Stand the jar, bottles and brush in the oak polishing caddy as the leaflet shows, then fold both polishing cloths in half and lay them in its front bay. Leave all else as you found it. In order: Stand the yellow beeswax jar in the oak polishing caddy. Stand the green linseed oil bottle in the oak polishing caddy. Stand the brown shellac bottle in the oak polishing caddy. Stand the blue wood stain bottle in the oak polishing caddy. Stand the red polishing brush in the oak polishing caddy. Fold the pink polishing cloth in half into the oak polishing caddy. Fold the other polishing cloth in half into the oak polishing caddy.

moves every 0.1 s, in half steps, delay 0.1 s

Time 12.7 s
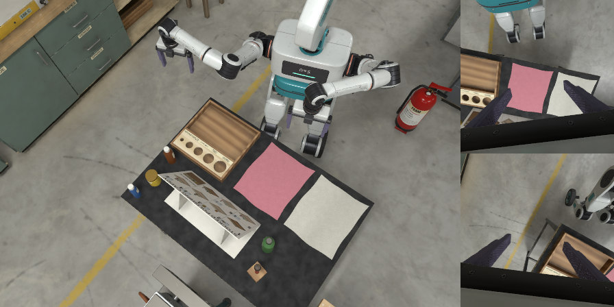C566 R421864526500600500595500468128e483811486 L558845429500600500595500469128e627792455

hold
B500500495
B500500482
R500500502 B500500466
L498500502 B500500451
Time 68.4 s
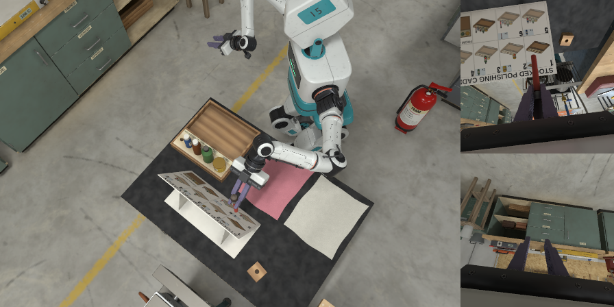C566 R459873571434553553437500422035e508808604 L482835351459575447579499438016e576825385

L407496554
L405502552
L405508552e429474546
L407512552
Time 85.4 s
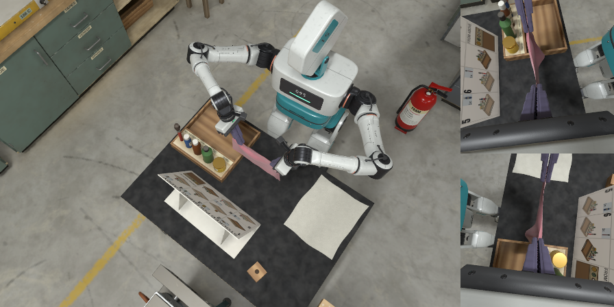C566 R491873432527594478438500422003e448826516 L524873406468591526562500578002e617833385

R415502551 L415500551
R415502551e495514558 L415502551
R415500551 L415502551
R415500551502498502500 L415500551500498502500
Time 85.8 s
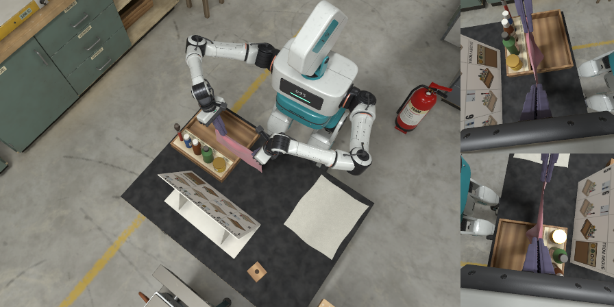C566 R472873444527594478438500422003e446831530 L505873418468591526562499578002e598831389

R422502549 L422500549
R431500544 L429500542
R438500537 L438500537
R443500532500500500500 L445500533
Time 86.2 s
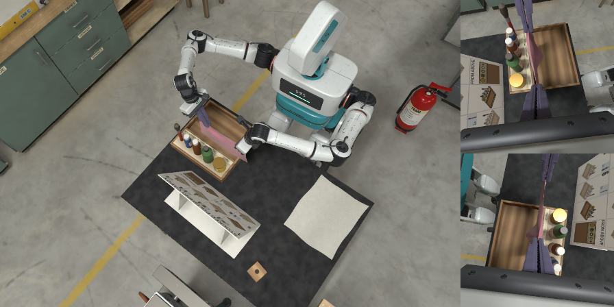C566 R455873455527594479438500421003e446835539 L487873429468591526562499579002e581829397

R452500528 L453500526
R461502525 L459502523
R468506520502500502500 L466506520
R472512519 L472512517
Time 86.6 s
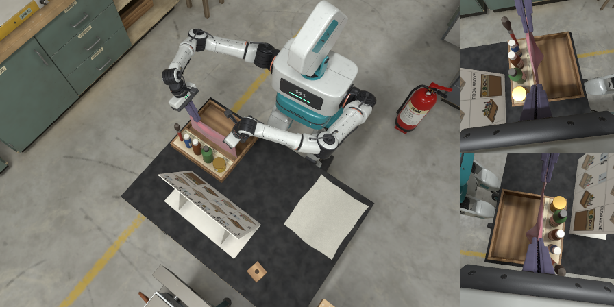C566 R444873462527594478438500421003e446837543 L477873436467591526562500579002e571829405

R483526515 L483526513
R494540511e503508519 L494540509
R504546511 L504546513
R513544517498500502500 L513546519498500502500
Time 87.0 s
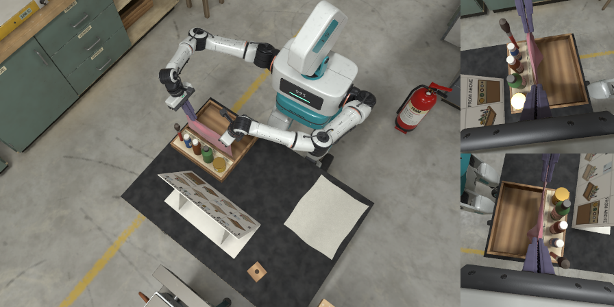C566 R440879465527594479438500421003e447839546 L473879439467591526562500579002e567831407

R521548528495500503500 L523550529495500503500e520508479
R530554538495500505500 L530552538495500505500e524504478
R533554543495500505500 L533554541495500505500
R532554545493500505500 L535554543495500505500
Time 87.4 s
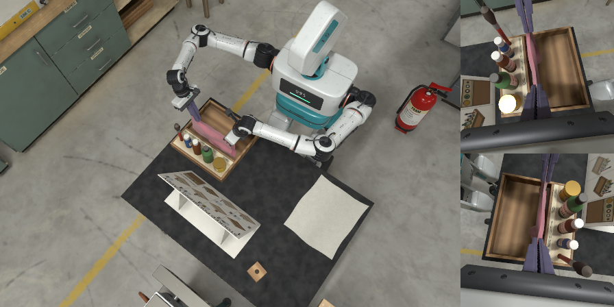C566 R444890471524594476439496421003e449844557 L477890445465591523562504579002e571834403

R532554545493500505500 L535554543493500505500
R534554545495500503500 L534554545493500503500
R535554543495500503500 L535554543493500503500
R533554543493500505500 L535554543495500505500
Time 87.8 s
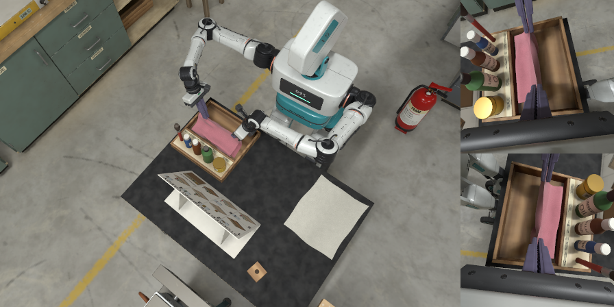C566 R452903481521594472439490422003e457851572 L485902455461590519561510579002e574835401

R533552543493500505500 L533552543495500505500
R531550540495500503500e551522554 L531550540495500503500
R522540533498500502500 L523540531496502501500
R513524519498500502500 L515526519496502501500
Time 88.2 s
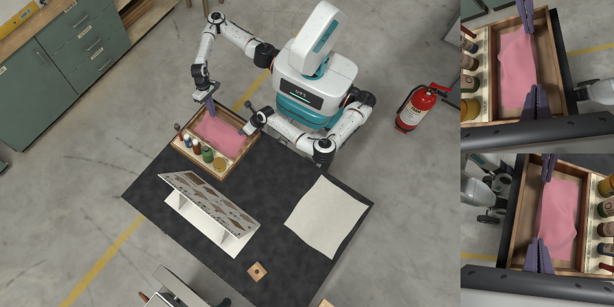C566 R460915490517593467439484422003e468855585 L492914465458589515560516578002e572836402

R506512509 L508512510
hold
hold
R500500500
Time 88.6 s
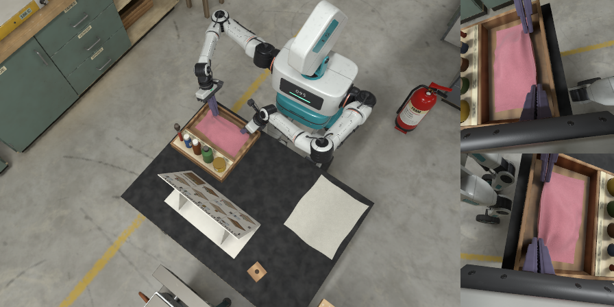C566 R461918493517593466439483423003e472856588 L494918467457589514561518577002e570837403

hold
hold
hold
R500500502
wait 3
